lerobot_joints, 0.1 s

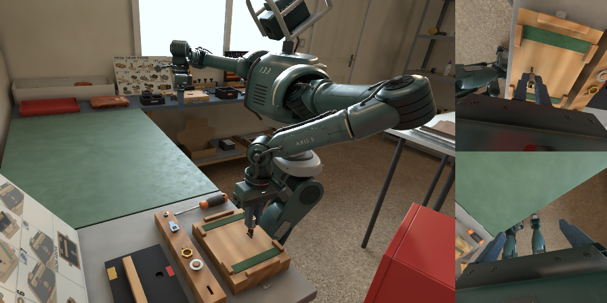R joints 91 43 -76 116 -82 103 -106, 388 -151 1054, 0 0 -100, 0 -100 0, 110. L joints 38 110 -69 138 78 -59 -35, 222 396 890, 0 0 -100, 94 33 0, 16. Torso joints 408. Base. Camera 438 965 1376, -21 -88 -43, -98 19 7
{"right_j1.pos": 91.4, "right_j2.pos": 43.1, "right_j3.pos": -76.2, "right_j4.pos": 116.3, "right_j5.pos": -82.4, "right_j6.pos": 102.7, "right_j7.pos": -105.8, "right_grip.pos": 100, "left_j1.pos": 37.5, "left_j2.pos": 109.9, "left_j3.pos": -68.8, "left_j4.pos": 138.4, "left_j5.pos": 78.3, "left_j6.pos": -58.7, "left_j7.pos": -35.5, "left_grip.pos": 14, "t1.pos": 407.6, "forward.pos": 0.0, "left.pos": 0.0, "turn_left.pos": 0.0}

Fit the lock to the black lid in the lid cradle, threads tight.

{"right_j1.pos": 91.4, "right_j2.pos": 43.2, "right_j3.pos": -76.2, "right_j4.pos": 116.3, "right_j5.pos": -82.4, "right_j6.pos": 102.7, "right_j7.pos": -105.8, "right_grip.pos": 100, "left_j1.pos": 37.6, "left_j2.pos": 109.7, "left_j3.pos": -68.7, "left_j4.pos": 138.2, "left_j5.pos": 78.4, "left_j6.pos": -58.9, "left_j7.pos": -34.9, "left_grip.pos": 0, "t1.pos": 407.6, "forward.pos": 0.0, "left.pos": 0.0, "turn_left.pos": 0.0}
